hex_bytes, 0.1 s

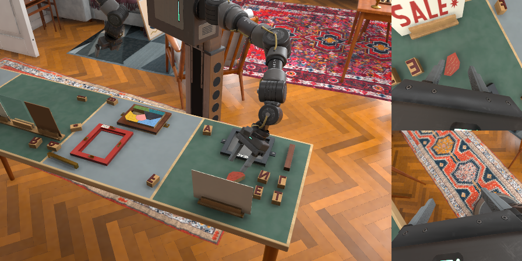R -465 869 1767, -36 82 45, 78 0 63, 110. L 153 893 939, -51 81 -30, -52 -1 85, 57. Base. Camera 959, 0 62 78, 100 0 0

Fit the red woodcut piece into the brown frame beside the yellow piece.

8008008008008008000007F77E57F98008007F57B5800800800
